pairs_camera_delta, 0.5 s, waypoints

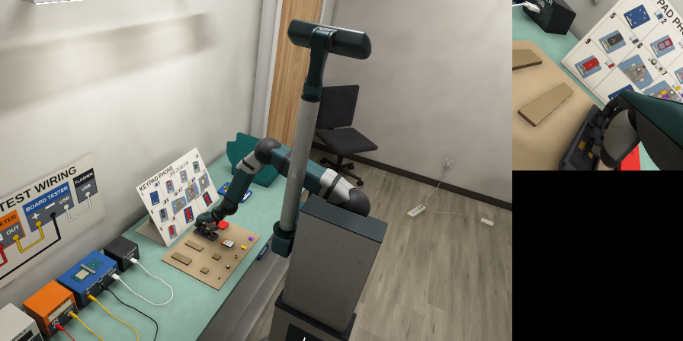R -240 288 1604, -10 82 57, -87 -34 34, 0, tips 18 36 106, 19 56 108, 6 43 70. Base. Camera 1150, 9 -83 -55

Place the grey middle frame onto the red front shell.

position x=+3 y=-20 z=-12 rotation rx=+0.0 ry=+0.1 rz=-0.2 thumb thumb_x=+1 thumb_y=+5 thumb_z=-2 index index_x=+1 index_y=-7 index_z=-3 middle middle_x=+0 middle_y=+0 middle_z=-6 | base forward=+0 left=+0 turn_left=+0.0
